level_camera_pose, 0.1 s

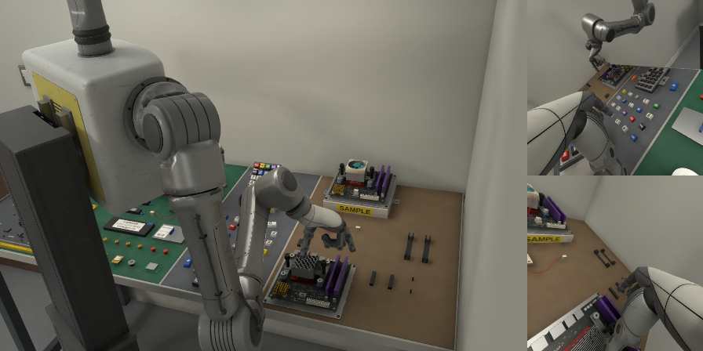R 102 789 959, 2 100 0, 100 -2 1, 73, tips 9 -10 133, 16 112 134, 7 47 80, -11 43 71. L -215 747 1274, 1 100 0, -76 0 65, 73, tips 9 10 133, 16 -112 134, 6 -47 82, -10 -42 75. Base. Camera 880, -4 51 86, 100 7 0
R526697490502600500600498501073t500500500i500500500m500500500r500500500 L446687569501600500424500565073t500500500i500500500m500500500r500500500 B500500500

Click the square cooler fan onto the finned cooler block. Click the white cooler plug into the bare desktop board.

R527697492502600500600498505064t501507501i500491501 L449687568501600500423501564065t501494501i500509502m500500499r500499497
